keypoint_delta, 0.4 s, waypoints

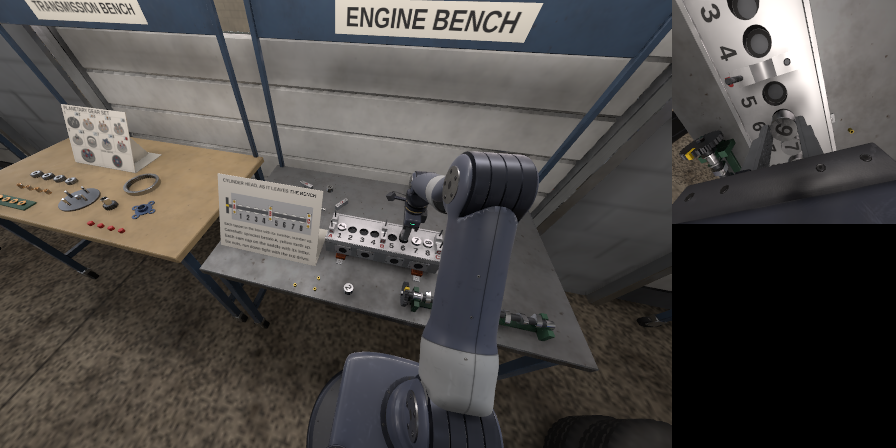R 255 636 521, 0 100 0, 25 0 97, 34. Base. Head 14 48. Camera 777, 0 75 66, 100 0 0

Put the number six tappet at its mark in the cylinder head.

R501503499508500533491500469 B500500500
